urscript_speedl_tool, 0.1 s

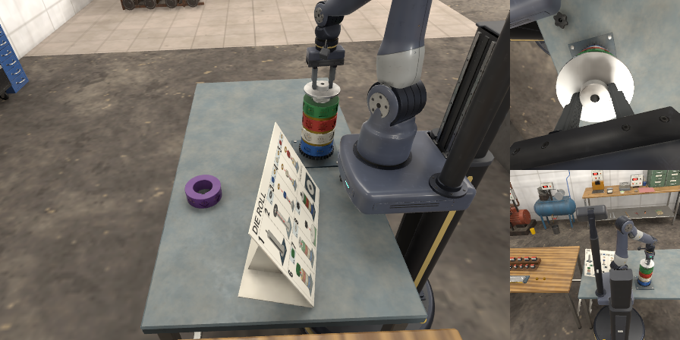R 204 525 1033, 0 100 -1, -100 0 -8, 43. Base. Camera 815, -2 65 76, 100 4 0

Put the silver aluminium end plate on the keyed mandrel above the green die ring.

speedl(in_tool([-0.004, -0.003, 0.054, 0.00, 0.00, 0.00]), a=5)
rq_move(177)
set_base([0.000, 0.000, 0.00])
